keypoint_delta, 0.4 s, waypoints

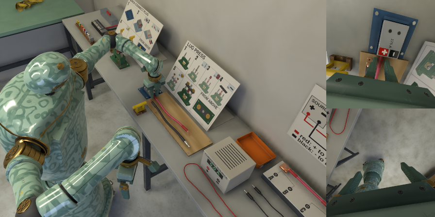R -81 834 454, 0 100 0, -15 0 -99, 110. L -13 1086 1116, 1 100 0, 85 -1 52, 21. Base. Camera 1112, 2 73 68, 100 -3 0

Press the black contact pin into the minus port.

R500500500 L516473469532500493469500505
